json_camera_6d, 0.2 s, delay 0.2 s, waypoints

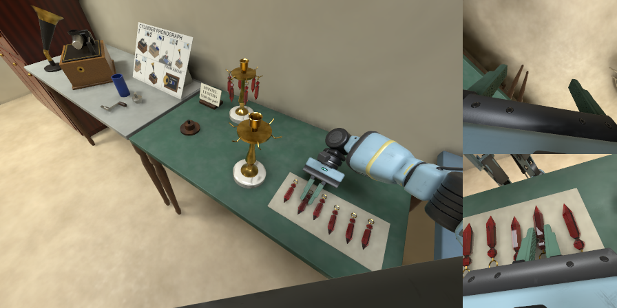R 245 144 630, -48 87 7, -79 -47 40, 16. L -460 54 297, 0 67 75, -99 11 -10, 110. Base. Camera 586, 0 -67 -75
{"right": {"position": [0.245, 0.144, 0.630], "rotation": [-0.384, -0.141, -0.912, -0.787, -0.467, 0.404], "gripper": 0.016}, "left": {"position": [-0.460, 0.054, 0.297], "rotation": [0.150, 0.737, -0.659, -0.989, 0.112, -0.100], "gripper": 0.110}, "base": [0.000, 0.000, 0.000]}

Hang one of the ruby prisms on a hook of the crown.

{"right": {"position": [0.235, 0.120, 0.595], "rotation": [-0.384, -0.141, -0.912, -0.786, -0.468, 0.403], "gripper": 0.012}, "left": {"position": [-0.460, 0.054, 0.297], "rotation": [0.151, 0.737, -0.659, -0.989, 0.112, -0.100], "gripper": 0.110}, "base": [0.000, 0.000, 0.000]}
